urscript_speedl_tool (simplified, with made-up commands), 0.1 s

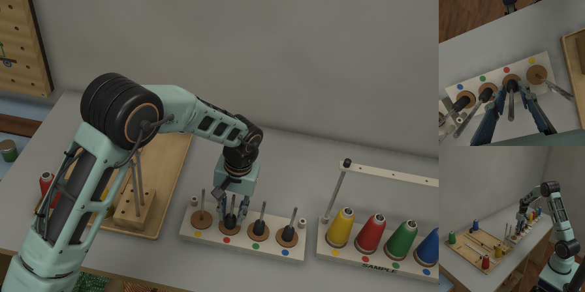R 90 951 681, 0 100 -1, -96 0 29, 33. Base. Camera 1028, 4 72 69, 100 -6 0

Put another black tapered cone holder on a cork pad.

speedl(in_tool([0.000, 0.000, 0.000, 0.00, 0.00, 0.00]), a=5)
rq_move(177)
set_base([0.000, 0.000, 0.00])
